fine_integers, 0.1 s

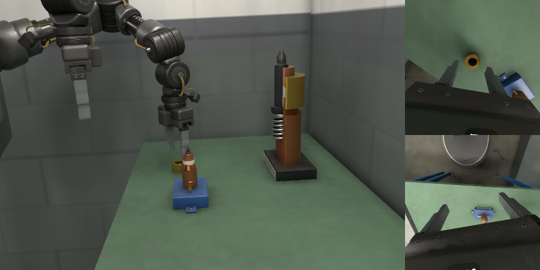R 297 1 1101, 0 0 -100, 0 100 0, 110. L 534 202 917, 0 0 -100, 31 -95 0, 58. Base. Camera 293 -768 1246, 30 91 -28, 95 -32 -5
29719,61,110090,5,-31409,-1,11000,53368,20177,91664,31025,4895,54,5778,0,0,0

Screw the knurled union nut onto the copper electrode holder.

29721,57,110095,5,-31412,-4,11000,53319,20169,91220,31026,4899,59,5778,-5,0,3
